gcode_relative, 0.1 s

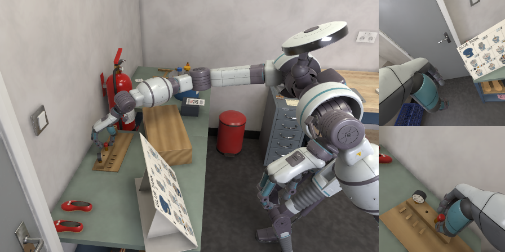R 1033 -85 69, 1 1 -100, 99 12 1, 28, tips 22 34 153, 34 82 155, 9 82 155. L 417 593 383, 0 0 -100, -97 -26 0, 40, tips 21 -27 153, 30 -88 155, 6 -88 154. Base. Camera 721 1152 1006, -8 -83 -56, -100 7 3

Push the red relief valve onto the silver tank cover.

T1 G91 G1 X-0.4 Y-0.5 Z-0.3 A0.0 B0.0 C0.0 S27.7
T1 M100 (thumb) -0.1 1.1 0.0
T1 M100 (index) 0.0 -1.1 0.0
T1 M100 (middle) -0.3 -1.6 0.2
T2 G91 G1 X0.0 Y0.0 Z0.0 A0.0 B0.0 C0.0 S40.6
